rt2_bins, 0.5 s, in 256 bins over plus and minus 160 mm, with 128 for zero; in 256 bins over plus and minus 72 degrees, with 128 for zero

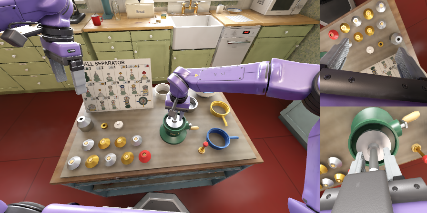R 477 -45 163, 0 0 -100, -10 -99 0, 40. L 419 301 389, -25 15 -96, 50 87 0, 94. Base. Camera 127 5 641, 65 4 -76, 6 -100 0

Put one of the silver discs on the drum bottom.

0 128 126 173 128 128 127 148 126 106 88 126 125 126 52 128 128 128
